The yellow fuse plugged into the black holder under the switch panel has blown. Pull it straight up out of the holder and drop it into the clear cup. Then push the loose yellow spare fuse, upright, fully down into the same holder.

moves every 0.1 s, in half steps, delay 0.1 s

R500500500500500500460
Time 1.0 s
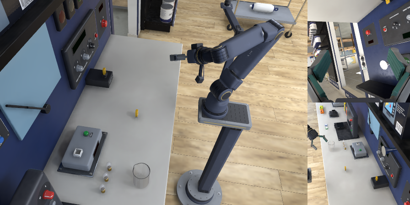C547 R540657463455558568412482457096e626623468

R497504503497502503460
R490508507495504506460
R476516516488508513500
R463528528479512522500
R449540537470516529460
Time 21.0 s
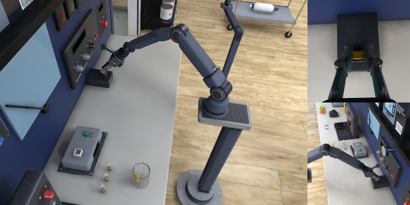C547 R443728522435575510515500599021e538646491

R500506500
hold
hold
R500504500500500500511
hold
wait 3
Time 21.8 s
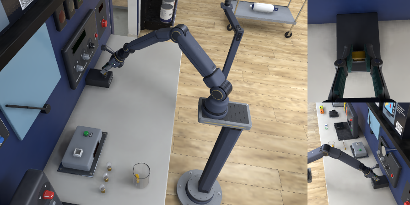C547 R443729522434575510515500599021e538647492

hold
hold
hold
R503494500500500500538
R507486498
R518474498
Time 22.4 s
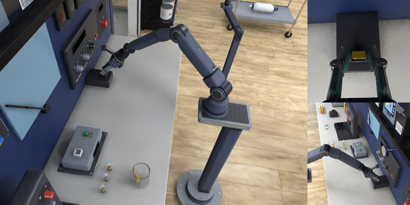C547 R443729522434575510515500599032e538646492

R531460496
R547446494500500503500
R561440491
R565444490500500503500
R562452490500500503500
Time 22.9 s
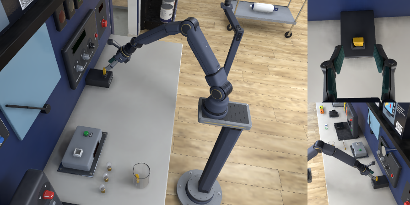C547 R453717520433574510515500599058e550635490

R548464493500500503500
R530478495
R516490498
R507496498500498500500
hold
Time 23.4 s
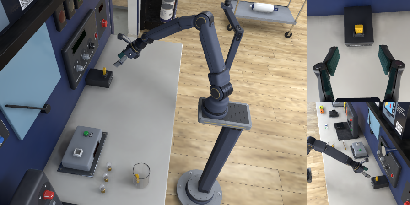C547 R465708518432572510515500599070e562627487

hold
hold
hold
hold
hold
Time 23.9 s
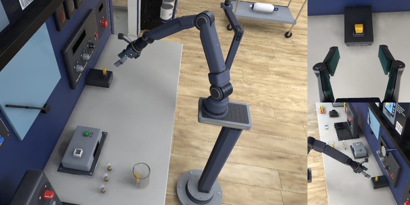C547 R465708518432572510514500599070e562627487

hold
hold
hold
hold
hold
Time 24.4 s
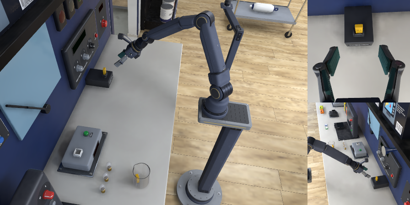C547 R465708518432572510514500599070e562627487

done
